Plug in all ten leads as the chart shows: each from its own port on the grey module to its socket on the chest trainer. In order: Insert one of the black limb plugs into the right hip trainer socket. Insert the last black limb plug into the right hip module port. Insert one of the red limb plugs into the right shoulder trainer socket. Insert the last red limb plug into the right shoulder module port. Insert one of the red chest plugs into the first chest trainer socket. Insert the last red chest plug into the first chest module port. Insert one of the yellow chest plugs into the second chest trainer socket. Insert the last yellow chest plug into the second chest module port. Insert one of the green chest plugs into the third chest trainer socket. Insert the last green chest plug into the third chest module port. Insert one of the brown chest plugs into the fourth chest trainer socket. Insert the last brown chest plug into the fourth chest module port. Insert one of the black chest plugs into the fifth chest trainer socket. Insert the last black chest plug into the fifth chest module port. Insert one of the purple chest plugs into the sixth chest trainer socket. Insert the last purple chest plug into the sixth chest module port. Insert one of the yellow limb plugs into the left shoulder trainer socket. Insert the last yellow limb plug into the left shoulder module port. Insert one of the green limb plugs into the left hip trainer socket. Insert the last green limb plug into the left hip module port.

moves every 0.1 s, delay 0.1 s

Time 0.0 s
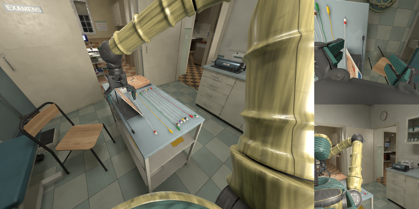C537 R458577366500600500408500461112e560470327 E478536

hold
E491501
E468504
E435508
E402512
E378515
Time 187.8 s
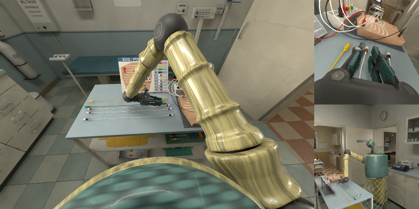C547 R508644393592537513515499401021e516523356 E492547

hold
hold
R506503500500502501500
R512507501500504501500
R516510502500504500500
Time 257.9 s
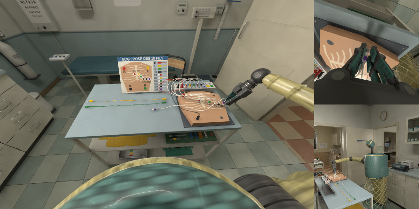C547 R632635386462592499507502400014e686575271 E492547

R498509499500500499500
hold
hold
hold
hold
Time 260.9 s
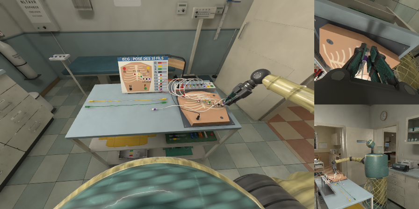C547 R632635386461592500507503400014e687576271 E492547

hold
hold
hold
R498502500
R498504500
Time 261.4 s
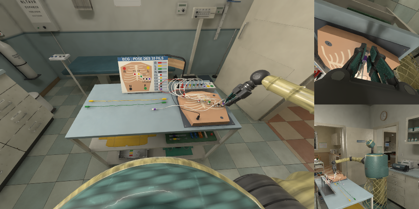C547 R632637386461592499507502400014e687576270 E492547

R498507500
R499509500
R499510500
R499511500
R499508500500500500500
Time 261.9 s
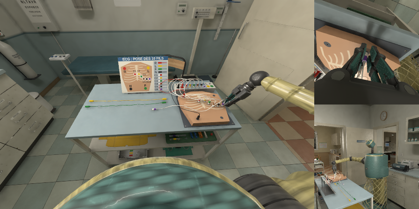C547 R633638387461592500507503400014e687575271 E492547

R500507500
R499505500
R499502500
R499499500500500498500
R499498500
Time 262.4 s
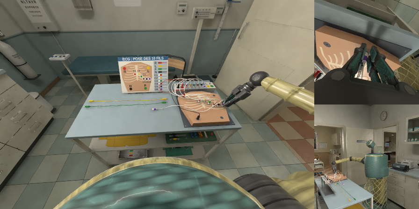C547 R632639386460592500507503400014e687576271 E492547

R499497500
hold
hold
R499499500
hold
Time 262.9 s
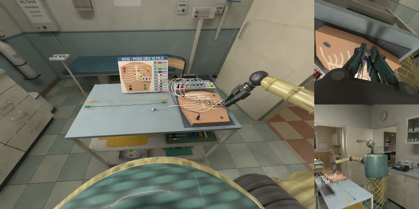C547 R632639386461592499507502400014e686575271 E492547

hold
hold
R499499499500500500510
R499499499500500500507
hold
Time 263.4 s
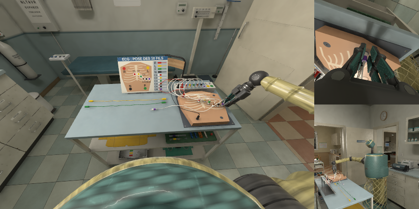C547 R631639386461592499507502400016e686575270 E492547

hold
R500496500
R502486500500500499500
R504474500
R506462500500500499500
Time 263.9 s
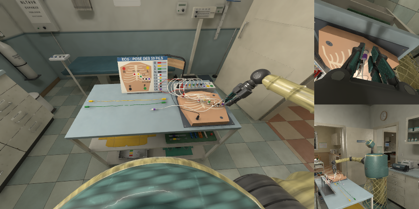C547 R632635386462592499507502400021e685576270 E492547

R504453500500502496500
R493446500500507492500
R479450498499513488500
R463463496498520484500
R454478496497525483500e494464518
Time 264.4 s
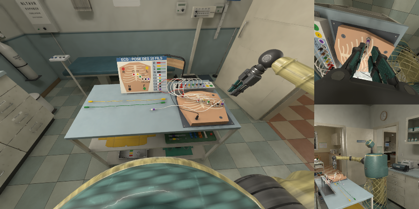C547 R627610385475597504492502400021e682572271 E492547

R454489497496527484500e490460524
R457496497495528486500
R460497497494529488500
R463498498492529489500
R465499499491529490500
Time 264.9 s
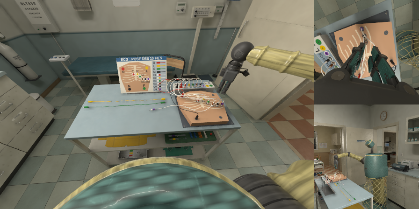C547 R604606383504600499444502417021e675544286 E492547

R466501500490529491500e470463537
R469502501489529493500
R472504502489529495500
R471504502488529496500
R466501502487529496500
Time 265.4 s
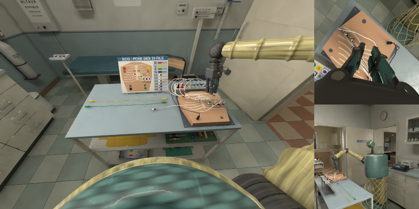C547 R589606383513596474409501459021e659522308 E492547

R463500502487529497500
R465501502486529499500
R468501502486529501500
R471503503487529503500
R470503503487529505500
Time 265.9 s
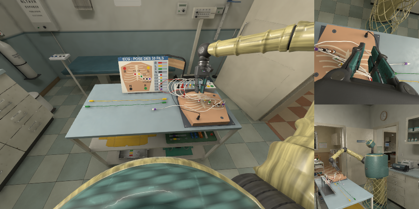C547 R573607384497586449400502508021e643515325 E492547

R469503501487529506500e502513507
R470503501488529507500e509516502
R472504501489529508500e514518497
R473504501490529510500
R473504501491529511500
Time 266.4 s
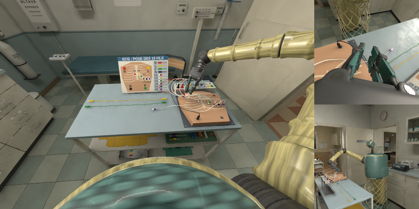C547 R554609385455568443422501563021e643520328 E492547

R473505500492530512500
R472508499493530513500
R470512497495530513500e531530480
R465517497497529513500e528534483
R458524496498527512500e520536492
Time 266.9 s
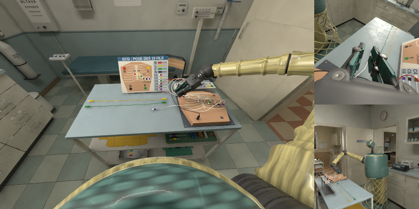C547 R538614385417548470466501594021e655532322 E492547

R454531496499521510500e508537506
R455538496501512506500e494533520
R458541496501505502500e485530528
R463539497
R471534497
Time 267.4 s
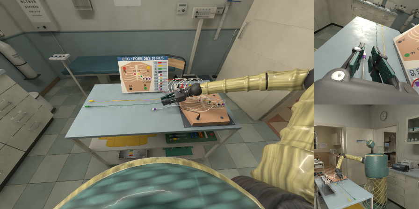C547 R516631383408538490490501599021e655549329 E492547

R480525497
R488515498
R495507499
hold
R499499500
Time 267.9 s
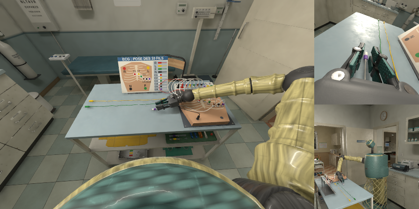C547 R506644382408537491490500600021e648558337 E492547

hold
hold
hold
R501499499
hold
R501500500
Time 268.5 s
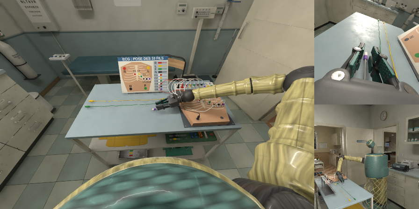C547 R507643382408537491490500600021e649558337 E492547

hold
hold
R497501500500498500500
R494502501500495500500
R493503502500494500500
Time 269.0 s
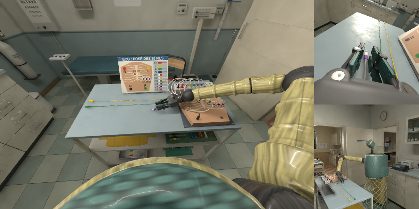C547 R506644382408537489488500599021e648558338 E492547

R493504502500494500500
R493505500500496500500
R492506500500498500500
R492507500
R493508500
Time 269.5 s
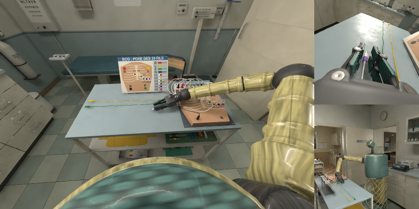C547 R502647383409537482481500598021e642558343 E492547

R495508500
R497507500
hold
R498504500500500499479
hold
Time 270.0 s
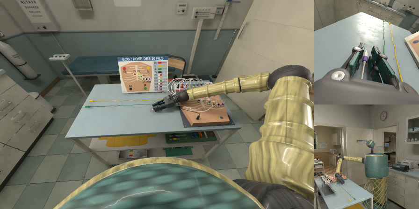C547 R500649383409537482480500598021e640561345 E492547

hold
R499504500501501500500
hold
hold
R501495501
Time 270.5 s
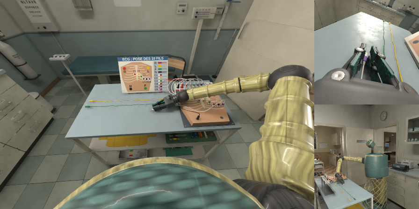C547 R500649383409537482481500598014e640561345 E492547

R503486502
R506472503500500499500
R508461504500499497500e508471488
R509451505501499491500e506461485
R509446506503498486500e502451484
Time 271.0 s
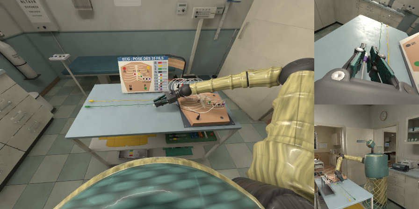C547 R503638384410539482481500598014e643552341 E492547

R508450506504494482500e490446490
R506458506505490480500e476440496
R507463508506487478500e465437499
R511464509507482478500
R514467508508477479500
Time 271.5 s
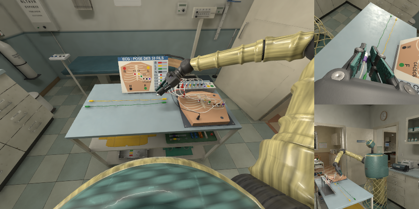C547 R509611388433570476465499594014e636523336 E492547

R516473508509474481500
R518478509510473484500
R519482509511473486500e475477500
R521485509512473487500e481481498
R523488509514473488500e486483495
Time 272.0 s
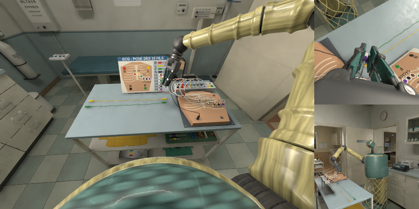C547 R519599393471590469426499567014e619503336 E492547

R525490509515473489500e493484491
R527493509515473491500e500487489
R528495510516472493500e508491487
R529498511517472494500e517495484
R530500511518473496500e525500481
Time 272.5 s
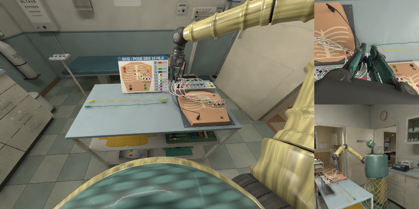C547 R533594398497599489402500521014e618496330 E492547

R531501511518473498500e532505479
R532501512517473500500e540512477
R533501513517473502500e546520476
R534502513516472504500e551529474
R535502514513471505500e552538475
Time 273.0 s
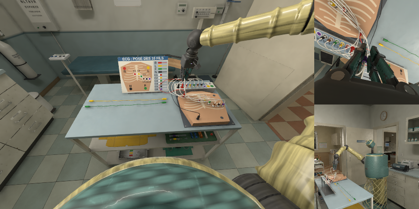C547 R550595405494598520404500471014e637502319 E492547

R536501516511471505500e548545478
R537501519508470505500e541546482
R536501519505470504500e531542488
R535500520503470502500e520534495
R534499520501470500500e510526503
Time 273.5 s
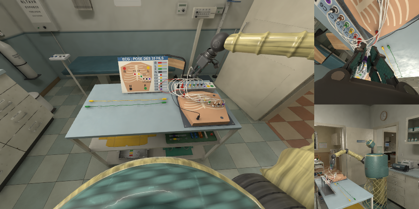C547 R568595414473593526431500428014e660524309 E492547

R534499521500469500500
R536499523500468500500
R540498526500469500500
R544498528500472500500
R548501529501478500500e488510522
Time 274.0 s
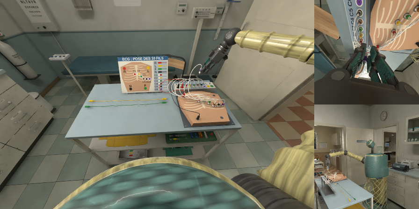C547 R588594427462592507483500402014e661534314 E492547

R549509528501485499500e489512520
R545524524500493499500e492515517
R536538519
R522549512501500499500
R510552505
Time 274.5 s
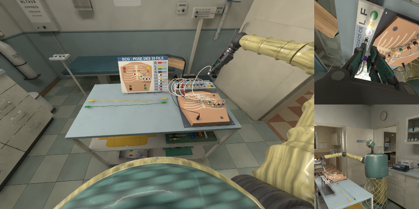C547 R614607442461592497507500400014e656541324 E492547

R503547501
R500538500
R499527499e501512503
R499517499
R499507499
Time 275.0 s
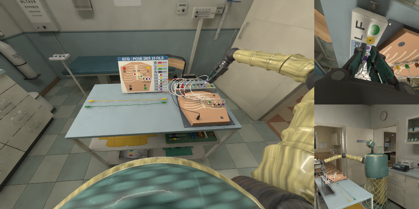C547 R615628443461592498507501400014e656549327 E492547

hold
R499499500500500499500
hold
R499501499
R497504498
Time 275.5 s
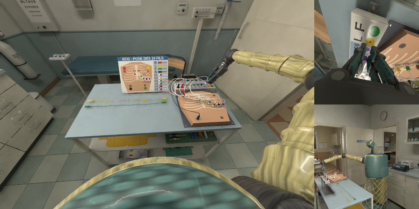C547 R615629443462592498507501400014e656550328 E492547

R496505497
R497506498501500499500
R498506499
R499505500500500500500
R500505500
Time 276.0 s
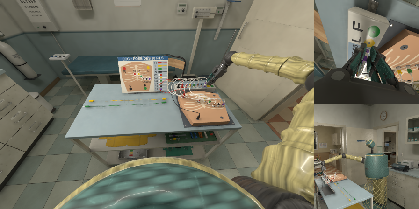C547 R614632443462593499507501400014e656550328 E492547

hold
hold
hold
R499504500
R499506500
R499508500
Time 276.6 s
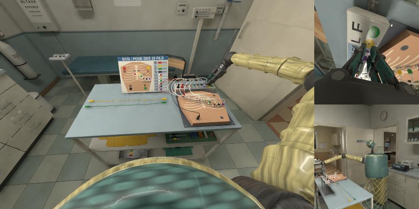C547 R615633443462592499507501400014e656551328 E492547

R499508499
R499510499
R499511500
R500509500499500500500
R500507500500500500500
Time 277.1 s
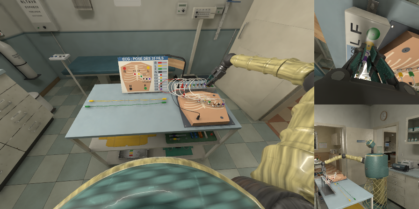C547 R614635443461592499507502400014e656552328 E492547

R500504500500500499500
R499501500500500498500
R499499500
R499497500500500498500
hold
